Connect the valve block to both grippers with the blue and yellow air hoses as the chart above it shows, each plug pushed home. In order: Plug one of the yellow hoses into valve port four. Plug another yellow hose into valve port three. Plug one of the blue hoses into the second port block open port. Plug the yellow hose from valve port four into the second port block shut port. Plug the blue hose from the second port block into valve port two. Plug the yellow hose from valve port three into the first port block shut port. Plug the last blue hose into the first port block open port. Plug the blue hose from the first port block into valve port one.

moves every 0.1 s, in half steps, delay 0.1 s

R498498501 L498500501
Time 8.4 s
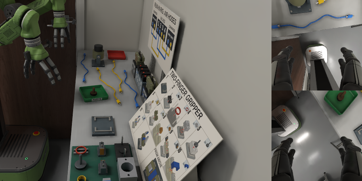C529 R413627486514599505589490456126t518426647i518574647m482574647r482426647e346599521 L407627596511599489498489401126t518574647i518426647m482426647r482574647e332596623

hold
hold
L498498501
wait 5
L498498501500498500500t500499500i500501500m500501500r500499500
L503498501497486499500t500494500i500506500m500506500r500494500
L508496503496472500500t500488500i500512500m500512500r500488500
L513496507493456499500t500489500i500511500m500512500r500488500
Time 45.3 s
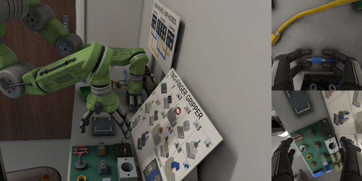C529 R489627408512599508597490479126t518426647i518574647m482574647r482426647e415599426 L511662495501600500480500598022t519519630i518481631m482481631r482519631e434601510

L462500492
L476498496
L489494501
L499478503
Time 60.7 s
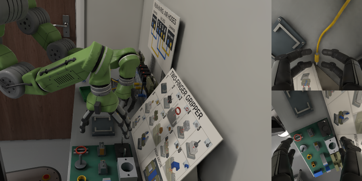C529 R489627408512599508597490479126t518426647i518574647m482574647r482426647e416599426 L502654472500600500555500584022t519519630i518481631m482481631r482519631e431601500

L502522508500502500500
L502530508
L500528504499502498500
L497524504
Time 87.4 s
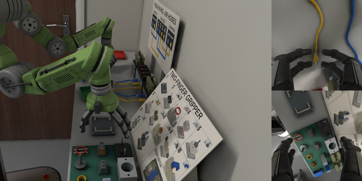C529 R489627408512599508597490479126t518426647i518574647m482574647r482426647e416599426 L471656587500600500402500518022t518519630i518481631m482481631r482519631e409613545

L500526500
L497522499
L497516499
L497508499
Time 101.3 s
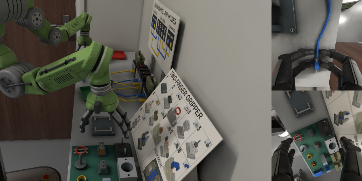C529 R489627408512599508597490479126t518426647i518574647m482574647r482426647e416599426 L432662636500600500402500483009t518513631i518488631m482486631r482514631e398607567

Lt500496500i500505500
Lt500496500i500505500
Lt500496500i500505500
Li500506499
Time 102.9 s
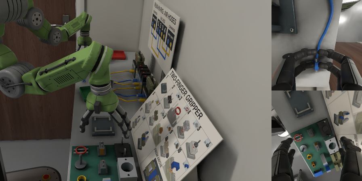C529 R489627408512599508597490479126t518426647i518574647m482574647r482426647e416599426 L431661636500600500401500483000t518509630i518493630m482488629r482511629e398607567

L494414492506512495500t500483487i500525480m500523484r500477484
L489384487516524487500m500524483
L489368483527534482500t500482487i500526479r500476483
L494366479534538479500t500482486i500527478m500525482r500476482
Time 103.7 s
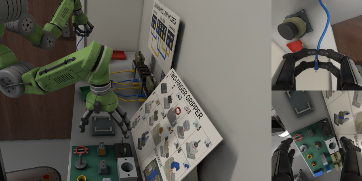C529 R489627408512599508597490479126t518426647i518574647m482574647r482426647e416599426 L438618626528590534407517532000t519508630i518494630m482488629r482511629e392612552

L604484421537544497500
L605494420530544505500
L606498422516546514500
L605500425504546522500
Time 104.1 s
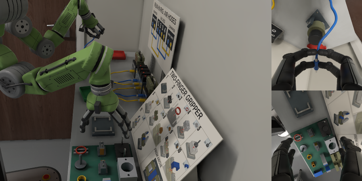C529 R489627408512599508597490479126t518426647i518574647m482574647r482426647e416599426 L460616610537583541421504562000t519508630i518494630m482488629r482511629e396615543

L607502428495546530500
L607506428483546533500
L603524433473548536500
L594550437466548535500
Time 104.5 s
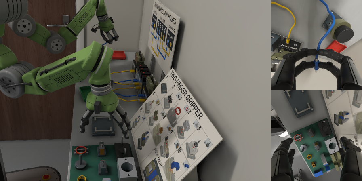C529 R489627408512599508597489479126t518426647i518574647m482574647r482426647e416599426 L482619595527594521446496584000t519508630i518494630m482488629r482511629e413605547

L573580450464546531500
L551602463463542525500
L531606478469536518500
L518594487477528512500
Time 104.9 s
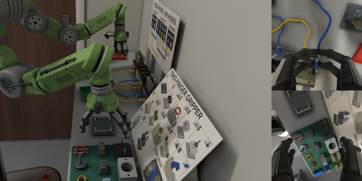C529 R489627408512599508597490479126t518426647i518574647m482574647r482426647e415599426 L495639586508599492474510596000t519508630i518493630m482488629r482511629e426597552

L509572491485520505500
L505556493491512500500t500481486
L503538496495506498500
L501524497
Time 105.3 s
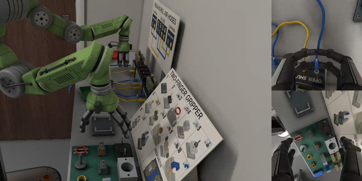C529 R489627408512599508597490479126t518426647i518574647m482574647r482426647e415599426 L497652584503598483484518597000t519508630i518493630m482488629r482511629e429596554

L500510500
L497506499
hold
L497500499502500499500
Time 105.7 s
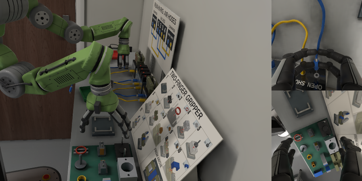C529 R489627408512599508597490479126t518426647i518574647m482574647r482426647e415599426 L497653584504598482484518597000t519508630i518493630m482488629r482511629e429596554

hold
hold
hold
hold
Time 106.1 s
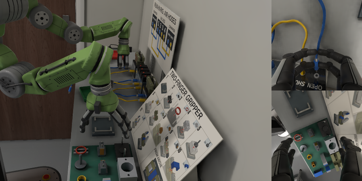C529 R489627408512599508597490479126t518426647i518574647m482574647r482426647e415599426 L497653584504598483484517597000t519508630i518493630m482488629r482511629e429596554

hold
L498498501
hold
hold
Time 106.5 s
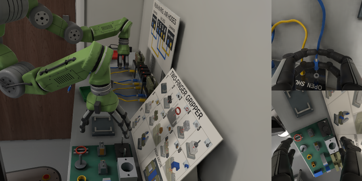C529 R489627408512599508597490479126t518426647i518574647m482574647r482426647e415599426 L497653584504598483484517597000t519508630i518493630m482488629r482511629e429596554

L497498499
hold
L503498501
L510498502
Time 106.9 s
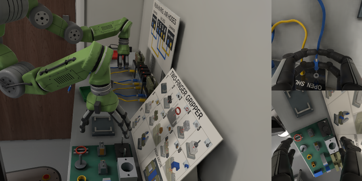C529 R489627408512599508597490479126t518426647i518574647m482574647r482426647e415599426 L497653584504598483484517597000t519508630i518493630m482488629r482511629e429596554

L515496504
L517498503
L519498502
L517498503
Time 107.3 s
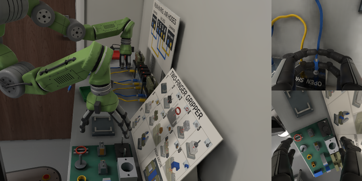C529 R489627408512599508597490479126t518426647i518574647m482574647r482426647e415599426 L501653585504598483484518597000t519508630i518493630m482488629r482511629e432592556

L512496501
hold
hold
hold
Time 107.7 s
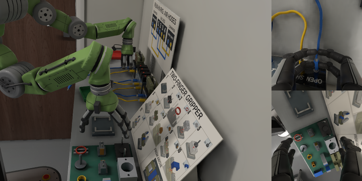C529 R489627408512599508597490479126t518426647i518574647m482574647r482426647e416599426 L502653585504598483484518597000t519508630i518494630m482488629r482511629e434590556

hold
L507496501
L513498503
L517496503
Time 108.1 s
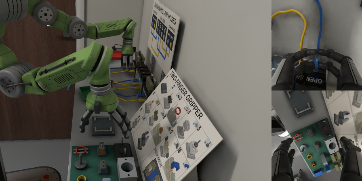C529 R489627408513599508597489479126t518426647i518574647m482574647r482426647e416599426 L503654585504598483484518597000t519508630i518494630m482488629r482511629e434589556

L521496503
L524496504
L520496504
L518496504
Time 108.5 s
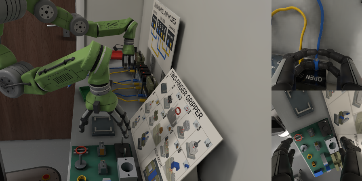C529 R488627408513599508597489479126t518426647i518574647m482574647r482426647e416599426 L504654585504598483483518597000t519508630i518494630m482488629r482511629e436587557

hold
hold
hold
L510496502
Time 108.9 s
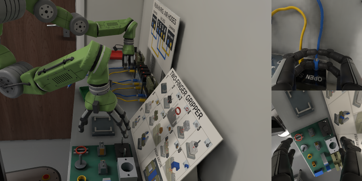C529 R488627408513599508597489479126t518426647i518574647m482574647r482426647e416599426 L504654585504598483484518597000t519508630i518494630m482488629r482511629e437586557

L500496500
L497496499
L495496498
L494496496
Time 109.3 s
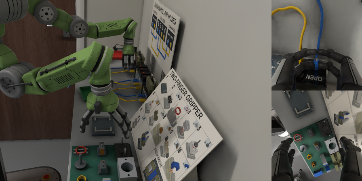C529 R489627408512599508597490479126t518426647i518574647m482574647r482426647e416599426 L504653585504598483484517597000t519508630i518494630m482488629r482511629e435589556

hold
hold
L496498497
L497498499t499485489i500523481m500523484r500478484
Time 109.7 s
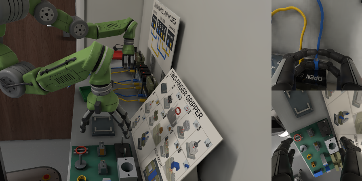C529 R489627408512599508597490479126t518426647i518574647m482574647r482426647e415599426 L504653585504598483484517597000t519508630i518494630m482488629r482511629e435589556

L497498499t500496496i500508493m500510494r500491494
L497498499t500508500i500492499m500497500r500504500
Lt500510501i500487500m500493501r500508501
Lt500511502i500487501m500492502r500509502
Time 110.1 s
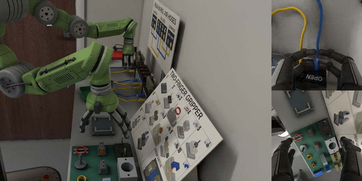C529 R489627408512599508597490479126t518426647i518574647m482574647r482426647e415599426 L504653585504598483484517597011t519515630i518488629m482486629r482514629e435589556

Lt500505501i500492501
Li500498501r500502501
L499498498t500499500m500500499
Li500501500m500501500r500499500
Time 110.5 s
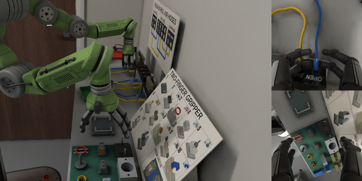C529 R489627408512599508597490479126t518426647i518574647m482574647r482426647e415599426 L504653585504598483484517597023t519520631i518480631m482480631r482520631e435589556

hold
hold
hold
hold
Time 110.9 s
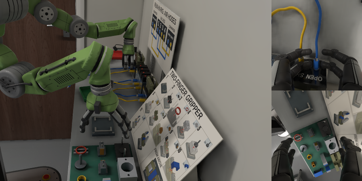C529 R489627408512599508597490479126t518426647i518574647m482574647r482426647e415599426 L504653585504598483484517597022t519519631i518481631m482481631r482519631e435589556

hold
hold
hold
hold
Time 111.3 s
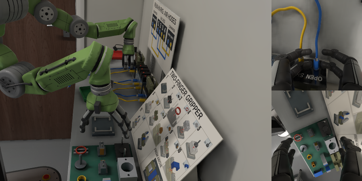C529 R489627408512599508597490479126t518426647i518574647m482574647r482426647e415599426 L504653585504598483484517597022t519519631i518481631m482481631r482519631e435589556

hold
hold
L487472502501504497500
L478446504504510494500
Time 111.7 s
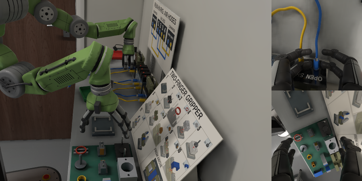C529 R489627408512599508597490479126t518426647i518574647m482574647r482426647e415599426 L504652585504598483485517597022t519519631i518481631m482481631r482519631e434590556

L464436500514528484500
L453442492525544474500
L445456483531552469500
L444468477536552469500
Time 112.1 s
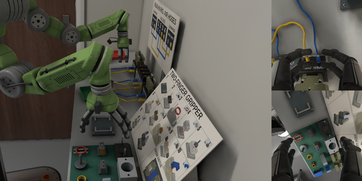C529 R489627408512599508597490479126t518426647i518574647m482574647r482426647e415599426 L496640585518598496513502599022t519519631i518481631m482481631r482519631e421602549

L445482474539552471500
L446488473543550474500
L446494473545550478500
L447496471546552481500
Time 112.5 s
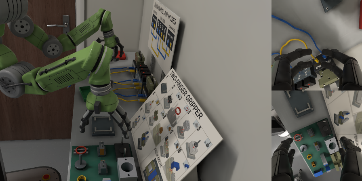C529 R489627408512599508597490479126t518426647i518574647m482574647r482426647e416599426 L485637580539591514543468584022t519519631i518481631m482481631r482519631e402615536

L447500471548554489500
L445502470547554496500
L445502470543554505500
L445502470540556513500
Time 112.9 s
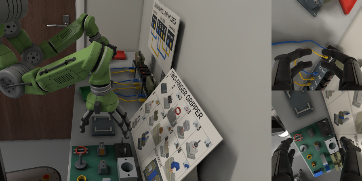C529 R489627408512599508597490479126t518426647i518574647m482574647r482426647e416599426 L475637574550583526568444548022t519519631i518481631m482481631r482519631e383620525

L447500471534556523500
L448500472527556531500
L448500472517556538500
L449500474510556542500
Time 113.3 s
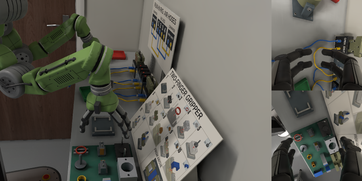C529 R489627408512599508597490479126t518426647i518574647m482574647r482426647e416599426 L464637568543587524589455504022t519519631i518481631m482481631r482519631e377619522

L451502473503556546500
L451506473498556546500
L451510473493556544500
L451516473489554541500
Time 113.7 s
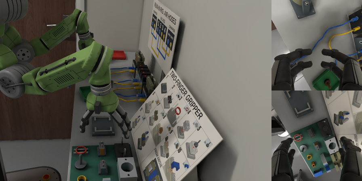C529 R489627408512599508597490479126t518426647i518574647m482574647r482426647e416599426 L453639562521597511593484466022t519519631i518481631m482481631r482519631e379613523

L456522475488550535500
L463528480489542528500
L473530487492532520500
L480530492495524512500e494486496
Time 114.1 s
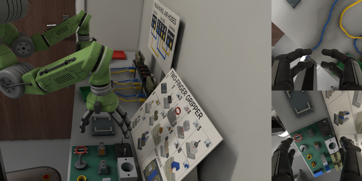C529 R489627408512599508597490479126t518426647i518574647m482574647r482426647e416599426 L445644558502600501580499440022t519519631i518481631m482481631r482519631e379607523

L488526495e491496496
L492518497e491504496
L495510498500500500500e496506497
Le497502499
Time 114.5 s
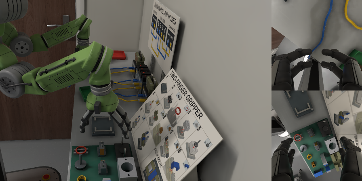C529 R489627408512599508597490479126t518426647i518574647m482574647r482426647e416599426 L443648557500600500576500435022t519519631i518481631m482481631r482519631e378607522

hold
hold
L498506501500508500500
L496512502500516500500
L493516504500524500500
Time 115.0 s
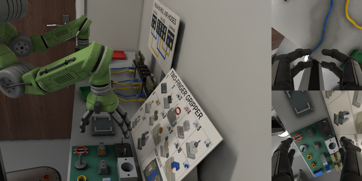C529 R489627408512599508597490479126t518426647i518574647m482574647r482426647e416599426 L443650557499600500574500432022t519519631i518481631m482481631r482519631e378607522

L493518504501530497500
L493520504501532497500
L493518504500534500500
L493518504500534500500
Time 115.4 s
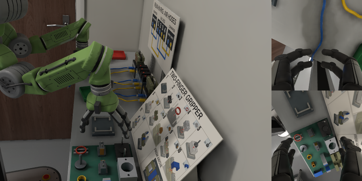C529 R489627408512599508597490479126t518426647i518574647m482574647r482426647e416599426 L442653558500600500558500418022t519519631i518481631m482481631r482519631e376608522

L495520503500532500500
L496522500500528500500
L496522500500522500500
L496524500502514499500
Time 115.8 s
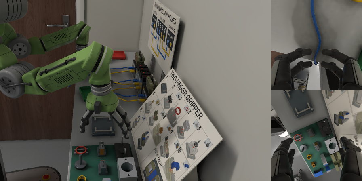C529 R489627408512599508597490479126t518426647i518574647m482574647r482426647e416599426 L442658558500600500539500408022t519519631i518481631m482481631r482519631e376609521

L496522502
L498516501
L500510500
hold
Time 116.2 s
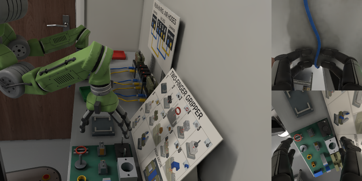C529 R489627408512599508597490479126t518426647i518574647m482574647r482426647e416599426 L441662559500600501535501406022t519519631i518481631m482481631r482519631e375610521

L497502499
Lm500499500
hold
Lt500498500i500503500m500503500r500497500
Lt500495500i500505500m500505500r500495500
Li500505500
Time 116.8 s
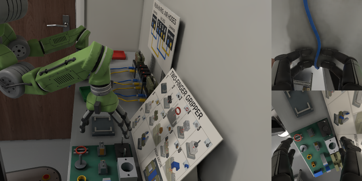C529 R489627408512599508597490479126t518426647i518574647m482574647r482426647e416599426 L441662559500600501535501406019t519518631i518482631m482483631r482517630e375610521

Lt500496500i500505500m500505500r500495500
Lt500497500i500505500m500505500r500495500
Lt500497500i500505500m500505500r500495500
Lt500497500i500505500m500505500r500495500
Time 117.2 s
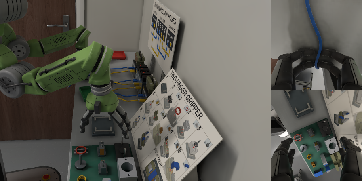C529 R489627408512599508597490479126t518426647i518574647m482574647r482426647e416599426 L441662559500600501535501406007t519512630i518488630m482489630r482511630e375610521

Lt500497500i500505500m500505500r500496500
Lt500496500i500505500m500505500r500495500
Lt500496500i500505500m500505500r500495500
Lt500496500i500505500m500501499r500499499
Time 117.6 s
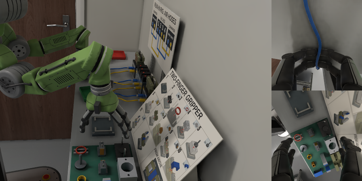C529 R489627408512599508597490479126t518426647i518574647m482574647r482426647e416599426 L441662559500600501535501406000t519508631i518494631m482490631r482509631e375610521

Lt500496500i500505500r500500499
Lt500495499i500505499
Lt500495499
Lt500495499
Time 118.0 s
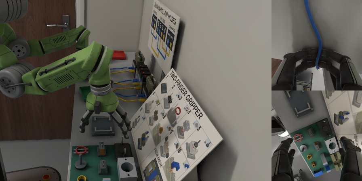C529 R489627408512599508597490479126t518426647i518574647m482574647r482426647e416599426 L441662559500600501535501406000t519507632i518495632m482490631r482510631e375610521

L497504499498500501500t500494499
hold
Lt500495496i500509494m500507496r500493496
Lt500488490i500521485m500518488r500482488
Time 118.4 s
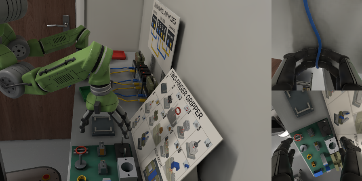C529 R489627408512599508597490479126t518426647i518574647m482574647r482426647e416599426 L441662558501600500535500406000t519505632i518494633m482490631r482510631e375610521

Lt500481483i500529474m500527479r500474479
Lt500480483i500530473m500528478r500472478
hold
Lr500473480
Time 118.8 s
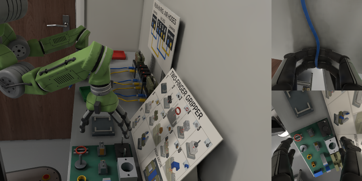C529 R489627408512599508597490479126t518426647i518574647m482574647r482426647e416599426 L441662559500600500535500406000t519504630i518495631m482492629r482508628e375610521

hold
hold
hold
L498484501
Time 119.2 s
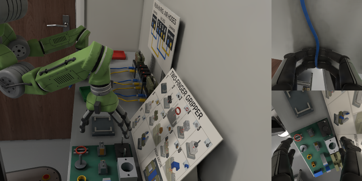C529 R489627408512599508597490479126t518426647i518574647m482574647r482426647e416599426 L441662559500600500535500406000t519504630i518495631m482492628r482508628e375610521

L498466501500496500500
L500450500500484500500
L499444498500470500500
L499446498500458500500
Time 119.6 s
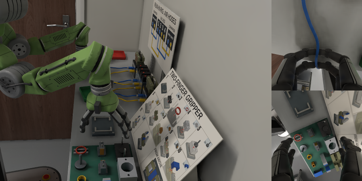C529 R489627408512599508597490479126t518426647i518574647m482574647r482426647e416599426 L441655559500600500542500409000t519504631i518495631m482492628r482508628e376607521

L500454500500450500500
L500460500498446501500e513496507
L503462501498446501500
L508468503498446501500m500526480
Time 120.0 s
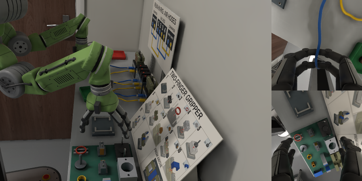C529 R489627408512599508597490479126t518426647i518574647m482574647r482426647e416599426 L442645558501600500571500430000t519504631i518495631m482492628r482508628e378606522

L517474503500446500500e519482511
L526482503501444502500r500474481
L531486504500446500500
L534492505500446500500
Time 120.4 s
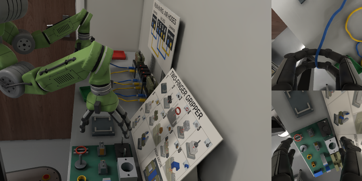C529 R489627408512599508597490479126t518426647i518574647m482574647r482426647e416599426 L446641559500600500593500463000t519504631i518495631m482492628r482508628e383603525

L536494504500448500500
L533498504500454500500
L529498504499464498500
L519500502501474497500
